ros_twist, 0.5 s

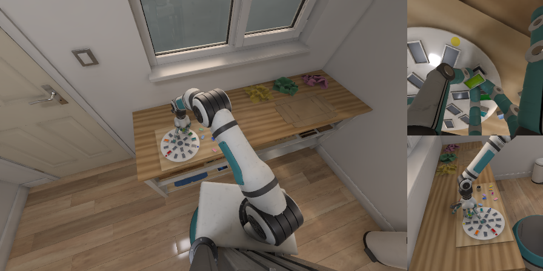R 580 385 47, -1 0 -100, -12 -99 0, 19, tips 0 -18 146, 105 -34 136, 10 14 147, -10 14 147, -105 -35 135. Camera 12 196 886, 54 5 -84, 9 -100 0

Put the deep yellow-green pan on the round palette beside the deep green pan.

twist: {linear: {x: 0.000, y: 0.000, z: -0.017}, angular: {x: 0.00, y: 0.00, z: -0.01}}
gripper: {position: 0.016}
thumb: {thumb_x: 0.000, thumb_y: 0.000, thumb_z: 0.000}
index: {index_x: 0.000, index_y: 0.000, index_z: 0.000}
middle: {middle_x: 0.000, middle_y: 0.000, middle_z: 0.000}
ring: {ring_x: 0.000, ring_y: 0.000, ring_z: 0.000}
little: {little_x: 0.000, little_y: 0.000, little_z: 0.000}
